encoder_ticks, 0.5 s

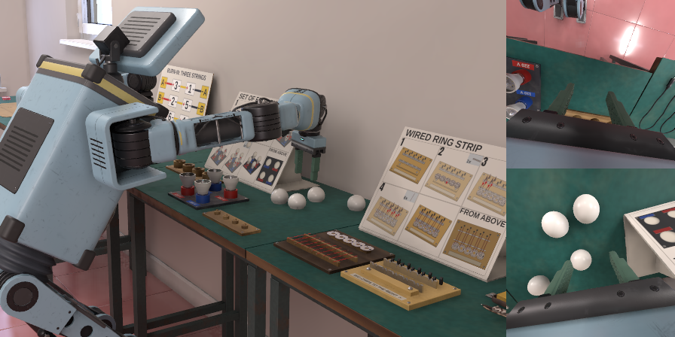R joints 129 16 -98 47 102 -88 34, 685 -175 84, 0 7 -100, 7 100 7, 68. L joints 124 63 -74 134 103 -102 69, 372 259 133, 0 0 -100, 7 100 0, 60. Torso joints 323. Base. Camera -689 -1739 603, 58 78 -24, 80 -60 1
3516,2233,933,2577,3212,1049,2430,68,3462,2766,1210,3575,3220,887,2829,60,323,0,0,2048

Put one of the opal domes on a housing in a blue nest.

3478,2206,944,2451,3201,1060,2332,68,3462,2766,1210,3575,3220,887,2829,60,324,0,0,2048
